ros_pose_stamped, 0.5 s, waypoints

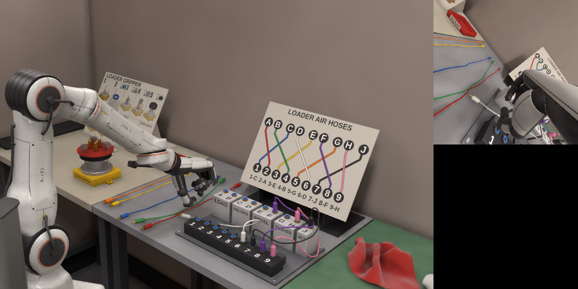R 563 -259 94, 14 -28 -95, 93 -28 22, 8, tips 24 46 154, 25 88 157, 9 61 105, -14 57 94, -30 55 85. Base. Camera -938 -658 890, 91 21 -36, 23 -97 2
pose: {position: {x: 0.5626, y: -0.2591, z: 0.0941}, orientation: {x: 0.800, y: 0.579, z: -0.028, w: 0.157}}
gripper: {position: 0.0079}
thumb: {thumb_x: 0.0241, thumb_y: 0.0455, thumb_z: 0.1544}
index: {index_x: 0.0247, index_y: 0.0882, index_z: 0.1570}
middle: {middle_x: 0.0092, middle_y: 0.0612, middle_z: 0.1046}
ring: {ring_x: -0.0139, ring_y: 0.0571, ring_z: 0.0938}
little: {little_x: -0.0299, little_y: 0.0553, little_z: 0.0845}
base: {forward: 0.0000, left: 0.0000, turn_left: 0.000}

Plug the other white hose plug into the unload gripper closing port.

pose: {position: {x: 0.5937, y: -0.2240, z: 0.0420}, orientation: {x: 0.811, y: 0.582, z: 0.061, w: 0.018}}
gripper: {position: 0.0077}
thumb: {thumb_x: 0.0237, thumb_y: 0.0458, thumb_z: 0.1545}
index: {index_x: 0.0246, index_y: 0.0871, index_z: 0.1569}
middle: {middle_x: 0.0091, middle_y: 0.0619, middle_z: 0.1042}
ring: {ring_x: -0.0140, ring_y: 0.0578, ring_z: 0.0934}
little: {little_x: -0.0300, little_y: 0.0558, little_z: 0.0841}
